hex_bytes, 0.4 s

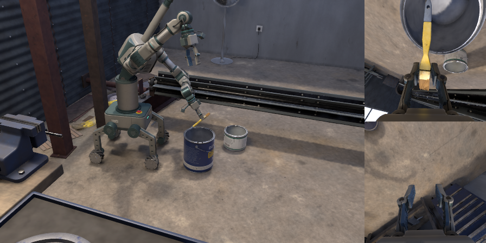R 62 505 1541, 22 94 -26, 64 -34 -68, 46. L 148 1075 2035, 51 85 -13, -19 26 95, 26. Base. Camera 1485, 0 48 88, 100 -1 0

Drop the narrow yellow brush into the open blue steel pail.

80080080080080080085A8988348F08197F680AFFF800800800
